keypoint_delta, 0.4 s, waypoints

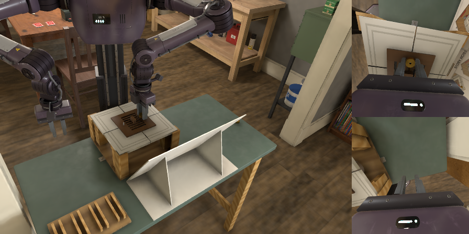R -369 684 722, 0 100 1, -90 1 -43, 23. L -81 687 862, 0 100 0, 65 0 -76, 25. Base. Camera 846, 5 62 78, 100 -8 0

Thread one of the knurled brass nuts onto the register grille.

R500500500500500500500500500 L499500500463499499538499500 B500500500
